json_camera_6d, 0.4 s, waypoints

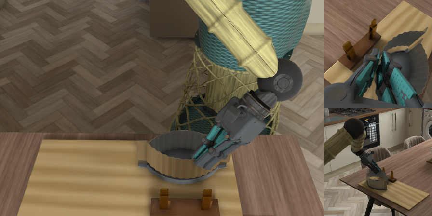R 93 111 759, -63 73 27, -41 -61 68, 7. Camera 710, 2 -72 -69
{"arm": {"position": [0.093, 0.111, 0.759], "rotation": [-0.664, -0.318, -0.676, -0.405, -0.607, 0.683], "gripper": 0.007}}

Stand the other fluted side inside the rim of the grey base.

{"arm": {"position": [0.092, 0.114, 0.777], "rotation": [-0.677, -0.303, -0.671, -0.404, -0.608, 0.683], "gripper": 0.000}}
